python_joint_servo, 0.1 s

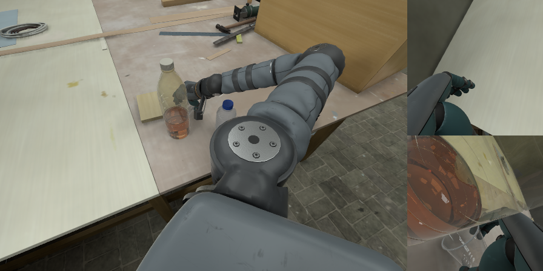R joints 86 113 -117 105 39 -16 26, 322 -539 31, 14 -34 -93, 99 0 15, 52, tips 15 12 125, 24 79 126, 6 79 125, -10 40 62, -21 40 56. L joints 100 11 -73 80 -118 96 -116, 522 -24 286, 0 0 -100, -100 0 0, 96, tips 15 12 123, 21 -106 124, 4 -106 125, -13 -107 122, -28 -104 102. Torso joints 756. Camera 79 -73 530, 20 -56 -80, -94 -35 0
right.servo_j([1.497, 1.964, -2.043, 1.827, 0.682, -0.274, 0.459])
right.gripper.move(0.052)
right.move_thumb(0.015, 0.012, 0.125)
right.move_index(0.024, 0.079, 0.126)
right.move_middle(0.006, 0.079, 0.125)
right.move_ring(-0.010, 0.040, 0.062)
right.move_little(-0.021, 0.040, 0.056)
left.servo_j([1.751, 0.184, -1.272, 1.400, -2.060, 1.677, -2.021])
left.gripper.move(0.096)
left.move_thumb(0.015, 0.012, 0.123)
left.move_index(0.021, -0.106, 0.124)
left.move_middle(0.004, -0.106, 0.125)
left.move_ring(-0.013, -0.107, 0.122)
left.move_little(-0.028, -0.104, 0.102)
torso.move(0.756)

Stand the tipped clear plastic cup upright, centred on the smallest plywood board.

right.servo_j([1.475, 1.972, -2.018, 1.836, 0.698, -0.275, 0.448])
right.gripper.move(0.037)
right.move_thumb(0.016, 0.017, 0.125)
right.move_index(0.023, 0.075, 0.126)
right.move_middle(0.006, 0.077, 0.125)
right.move_ring(-0.010, 0.041, 0.062)
right.move_little(-0.021, 0.041, 0.055)
